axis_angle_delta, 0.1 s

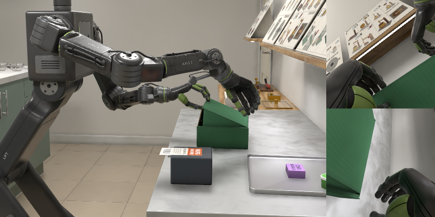R 680 -121 134, 44 -24 -87, 47 88 -1, 24, tips 15 27 124, 21 66 125, 4 67 125, -12 67 121, -28 69 109. L 532 64 131, 82 -4 -57, -57 2 -82, 23, tips 15 -30 124, 21 -68 126, 4 -68 126, -12 -68 122, -27 -65 109. Base. Camera 571 -1745 415, -10 98 -17, 99 10 0

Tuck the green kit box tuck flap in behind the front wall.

right position: 2.8 4.2 -1.1; rotation: -0.82 0.11 0.56 8.1; gripper: 2.4; index: 0.0 -0.1 0.0; middle: 0.0 0.0 0.0; ring: 0.0 0.1 0.1
left position: 0.1 0.1 -0.2; rotation: 0.75 0.05 0.66 0.1; gripper: 2.3; thumb: 0.0 0.0 0.1; index: 0.0 0.1 0.0; middle: 0.0 0.1 0.0; ring: 0.0 0.0 0.0; little: 0.0 0.0 0.0
base: 0.0 0.0 0.0
